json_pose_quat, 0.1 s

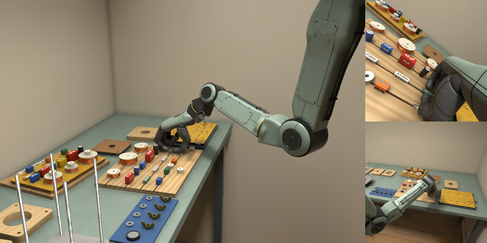R 582 -150 13, 10 1 -99, 99 8 10, 5, tips 22 39 128, 24 74 131, 8 52 89, -13 49 80. Camera 57 906 503, 39 -87 -30, -91 -41 -1
{"arm": {"position": [0.582, -0.150, 0.013], "rotation": [0.034, 0.678, 0.733, 0.040], "gripper": 0.005, "thumb": [0.022, 0.039, 0.128], "index": [0.024, 0.074, 0.131], "middle": [0.008, 0.052, 0.089], "ring": [-0.013, 0.049, 0.080]}}

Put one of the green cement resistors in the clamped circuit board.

{"arm": {"position": [0.582, -0.149, 0.011], "rotation": [0.034, 0.678, 0.733, 0.041], "index": [0.024, 0.074, 0.130]}}
